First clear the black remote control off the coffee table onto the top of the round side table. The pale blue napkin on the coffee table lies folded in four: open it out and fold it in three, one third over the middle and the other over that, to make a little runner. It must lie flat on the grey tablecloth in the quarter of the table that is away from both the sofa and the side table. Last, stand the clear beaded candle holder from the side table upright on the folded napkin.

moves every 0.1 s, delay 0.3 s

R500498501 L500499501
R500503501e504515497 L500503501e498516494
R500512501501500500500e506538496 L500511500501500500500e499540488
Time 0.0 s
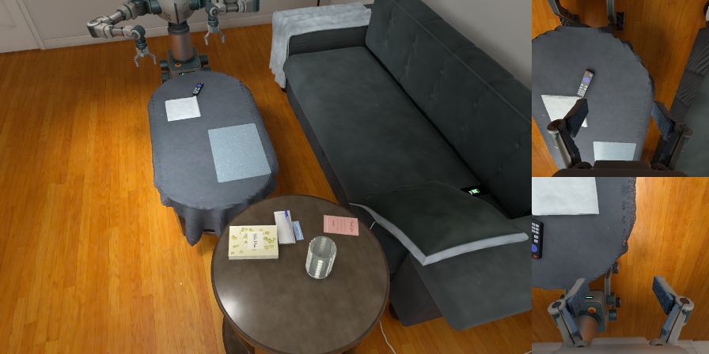C549 R309823772499600500403499475096e237778803 L418807812500600500596500526096e478765864

R500520501e508554494 L500519500e498556485
R500520500e509555494 L501520500e497557485
R500512500499500500500e510547495 L500512501e495547486
R499500500498500500500e510532497 L500501501498500499500e494531489
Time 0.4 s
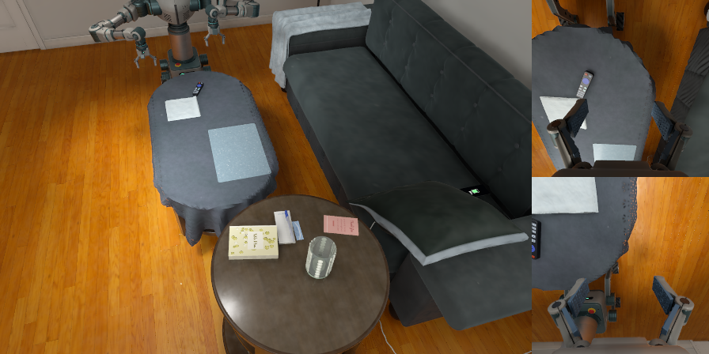C549 R309827772499600501403500475096e237785803 L418811812500600501596500526096e478773862

Re508516499 L500497502e495516494
R500497502
hold
hold
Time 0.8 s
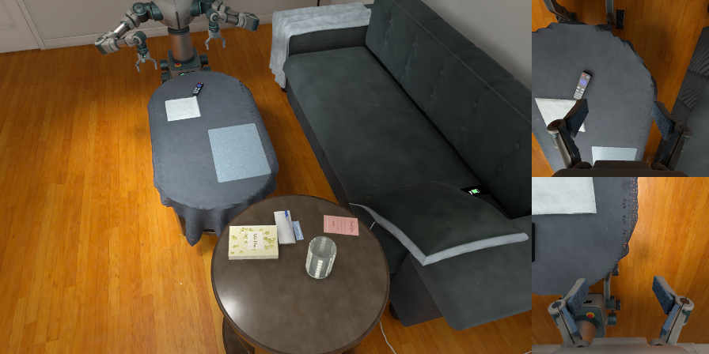C549 R309832772500600500403500475096e240805801 L418815812500600499596500526096e477792857

R506502502499501500500e504498496 L500498501500503500500
R514504503498502500496e506494493 L501495501500506500500e502493501
R526507505496504500500e513491489 L502493502500512500500e505484504
R536510507494506499494e520488484 L503491502500517501500e505479507
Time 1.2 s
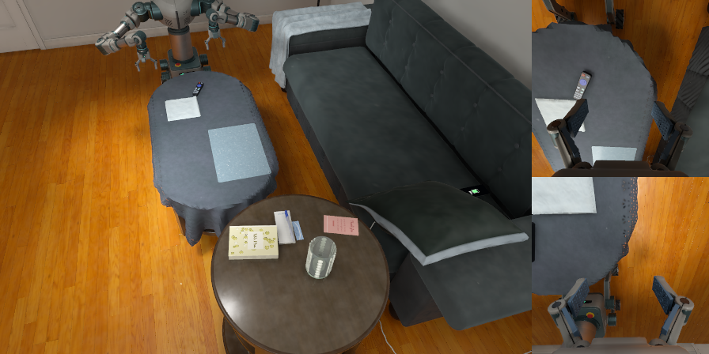C549 R310832772499600500403499475096e241805801 L418815812501600500597500526096e476793856

R543513508492508499500e527489481 L504490502500520501500e505479507
R545514507492508499497e535499481 L505489502500521500500e504479507
R546514508492507499500e541509484 L504489503500522500500e503480507
R546514508492508499497e544511486 L504489503500522500500e503481507
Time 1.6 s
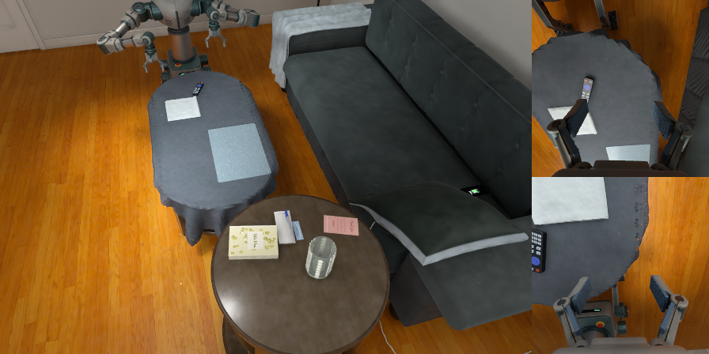C549 R322836774499600493402498482090e246801797 L419813812500600500600500506096e478787858

R546515508492508499500e545503486 L504489502500521500500e502481507
R546515508492508499497e546502489 L504489502500521501500e501487505
R546514508492507499500e548508493 L504488502500522501500e501494502
R546514508492507499497e550512497 L503489503500522500500e500497500
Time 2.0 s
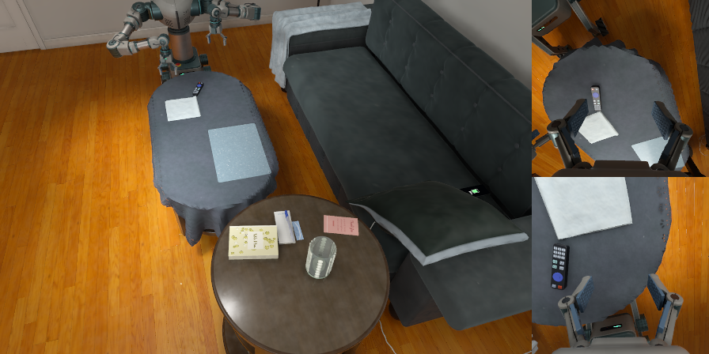C549 R343844777497598481400496495084e263802789 L421808813500600500596500472096e480778862

R546515508492508498500e550513501 L503490502500521500500e500493502
R545514508492508498497e550511505 L504488502500521500500e500491503
R543513508493507499500e548510508 L503488503500520500500e500495501
R539513507493506499500e544509509 L502490502500519500500e500499499
